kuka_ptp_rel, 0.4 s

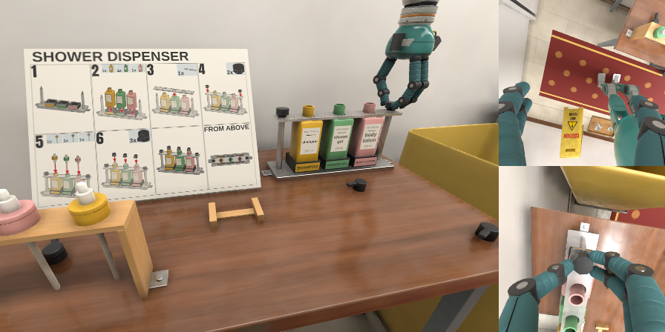R joints 82 76 -79 48 -77 84 -7, 516 -576 160, 1 0 -100, -100 6 -1, 18, tips 0 -18 145, 12 17 146, -12 17 146. L joints 65 93 -21 111 -69 115 -47, 344 380 352, 0 0 -100, 0 -100 0, 126, tips 0 75 145, 12 -74 147, -12 -74 147. Torso joints 480. Base. Head -27 27. Camera 190 -41 264, 79 -40 -45, -45 -89 0

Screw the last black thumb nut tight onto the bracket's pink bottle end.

R: PTP_REL {A1 1.50, A2 0.19, A3 -3.98, A4 0.03, A5 2.44, A6 -1.56, A7 47.78}
R: GRIP(3.0)
L: PTP_REL {A1 -0.01, A2 -0.16, A3 -0.12, A4 -0.05, A5 -0.12, A6 0.03, A7 0.01}
